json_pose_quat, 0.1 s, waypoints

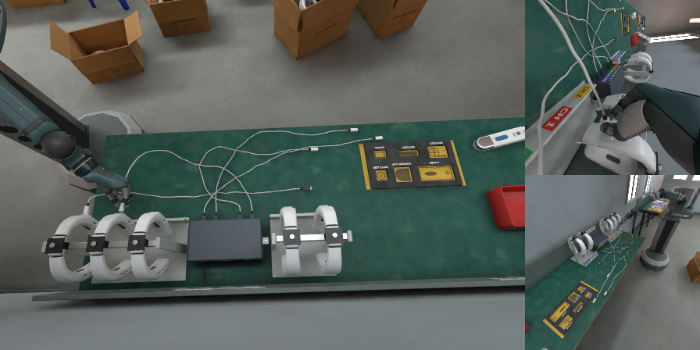R 504 -676 177, -16 -65 -74, 97 -23 -1, 1, tips 17 35 124, 16 57 125, 7 45 62. Base. Camera 918 -963 989, 4 33 -94, 98 -21 -3
{"arm": {"position": [0.504, -0.676, 0.177], "rotation": [0.217, 0.731, 0.580, -0.285], "gripper": 0.001, "thumb": [0.017, 0.035, 0.124], "index": [0.016, 0.057, 0.125], "middle": [0.007, 0.045, 0.062]}, "base": [0.000, 0.000, 0.000]}

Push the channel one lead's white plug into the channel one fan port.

{"arm": {"position": [0.503, -0.676, 0.178], "rotation": [0.218, 0.736, 0.577, -0.281], "gripper": 0.000, "thumb": [0.018, 0.061, 0.113], "index": [0.021, 0.031, 0.112], "middle": [0.007, 0.045, 0.063]}}
